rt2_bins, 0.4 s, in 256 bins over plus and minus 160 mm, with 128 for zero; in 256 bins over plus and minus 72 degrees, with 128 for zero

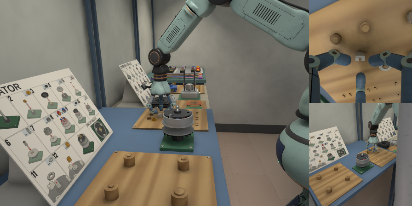R 552 -52 24, 0 0 -100, -53 -85 0, 33, tips 0 -26 133, 21 12 133, -20 12 133. Base. Camera 97 789 342, 48 -83 -27, -87 -49 -4

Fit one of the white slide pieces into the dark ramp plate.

0 126 129 128 128 128 124 196 128 128 128 128 128 128 128 128 128 128 128 128
